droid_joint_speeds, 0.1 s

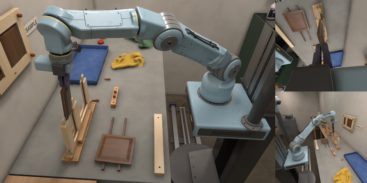R joints -34 52 -25 37 -17 109 -105, 665 301 322, 8 1 -100, 100 0 8, 4. Torso joints 582. Base. Camera 408 843 745, 3 -77 -63, -100 -6 2

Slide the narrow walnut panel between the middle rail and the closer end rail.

[0.10, 0.19, 0.01, -0.36, -0.09, 0.35, -0.11, 1.00, 0.001, 0.000, 0.000, 0.00]
